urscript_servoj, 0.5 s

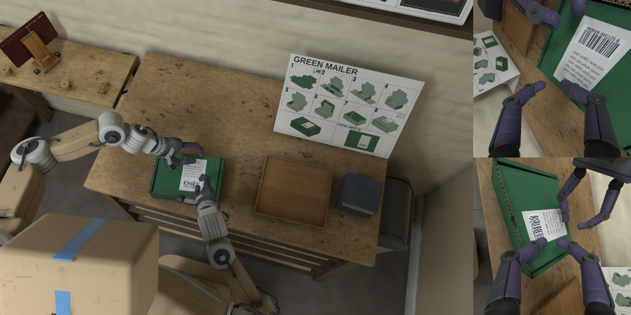R joints 8 3 -49 116 17 -70 35, 398 6 980, 63 42 -65, 77 -17 62, 14, tips 0 -16 146, 0 14 147. L joints 64 26 -74 83 -50 -10 79, 487 49 970, 27 -60 -75, -52 57 -64, 24, tips 0 22 147, 0 -18 147. Torso joints 605. Base. Camera 62 -215 2073, 38 11 -92, 28 -96 0
servoj([0.1406, 0.0597, -0.8565, 2.0193, 0.2883, -1.2205, 0.6117]) # right
rq_move(227) # right
set_thumb([0.000, -0.016, 0.146]) # right
set_index([0.000, 0.014, 0.147]) # right
servoj([1.1249, 0.4517, -1.2918, 1.4425, -0.8740, -0.1727, 1.3853]) # left
rq_move(207) # left
set_thumb([0.000, 0.022, 0.147]) # left
set_index([0.000, -0.018, 0.147]) # left
set_torso([0.605])
set_base([0.000, 0.000, 0.0000])

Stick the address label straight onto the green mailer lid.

rq_move(226) # right
set_thumb([0.000, -0.017, 0.146]) # right
servoj([1.1386, 0.4548, -1.2829, 1.4562, -0.8942, -0.1729, 1.4036]) # left
rq_move(213) # left
set_thumb([0.000, 0.019, 0.146]) # left
set_index([0.000, -0.017, 0.146]) # left
set_base([0.000, 0.000, 0.0001])
